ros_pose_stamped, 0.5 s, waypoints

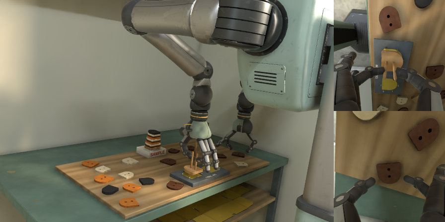R 410 -417 39, -1 0 -100, 90 43 -1, 58, tips 0 -39 136, 23 100 131, 0 37 138, -23 100 131. L 340 -5 83, -1 -1 -100, 100 1 -1, 19, tips 0 21 129, 23 -78 145, 0 -16 131, -23 -78 145. Base. Camera -311 822 444, 69 -70 -18, -70 -71 10
right_pose: {position: {x: 0.4102, y: -0.4171, z: 0.0388}, orientation: {x: -0.532, y: -0.847, z: 0.003, w: 0.002}}
right_gripper: {position: 0.0583}
right_thumb: {thumb_x: 0.0000, thumb_y: -0.0386, thumb_z: 0.1361}
right_index: {index_x: 0.0230, index_y: 0.1002, index_z: 0.1314}
right_middle: {middle_x: 0.0000, middle_y: 0.0374, middle_z: 0.1383}
right_ring: {ring_x: -0.0230, ring_y: 0.1002, ring_z: 0.1314}
left_pose: {position: {x: 0.3395, y: -0.0054, z: 0.0834}, orientation: {x: 0.705, y: 0.709, z: -0.007, w: 0.001}}
left_gripper: {position: 0.0195}
left_thumb: {thumb_x: 0.0000, thumb_y: 0.0210, thumb_z: 0.1286}
left_index: {index_x: 0.0230, index_y: -0.0776, index_z: 0.1449}
left_middle: {middle_x: 0.0000, middle_y: -0.0162, middle_z: 0.1305}
left_ring: {ring_x: -0.0230, ring_y: -0.0776, ring_z: 0.1449}
base: {forward: 0.0000, left: 0.0000, turn_left: 0.000}

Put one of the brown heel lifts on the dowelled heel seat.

right_pose: {position: {x: 0.4095, y: -0.4122, z: 0.0253}, orientation: {x: -0.532, y: -0.847, z: 0.003, w: 0.002}}
right_gripper: {position: 0.0588}
right_thumb: {thumb_x: 0.0000, thumb_y: -0.0391, thumb_z: 0.1366}
right_index: {index_x: 0.0230, index_y: 0.1034, index_z: 0.1284}
right_middle: {middle_x: 0.0000, middle_y: 0.0378, middle_z: 0.1383}
right_ring: {ring_x: -0.0230, ring_y: 0.1034, ring_z: 0.1284}
left_pose: {position: {x: 0.3431, y: -0.0059, z: 0.0761}, orientation: {x: 0.714, y: 0.700, z: -0.013, w: -0.008}}
left_gripper: {position: 0.0041}
left_thumb: {thumb_x: 0.0000, thumb_y: 0.0158, thumb_z: 0.1263}
left_index: {index_x: 0.0230, index_y: -0.0775, index_z: 0.1446}
left_middle: {middle_x: 0.0000, middle_y: -0.0071, middle_z: 0.1264}
left_ring: {ring_x: -0.0230, ring_y: -0.0775, ring_z: 0.1446}
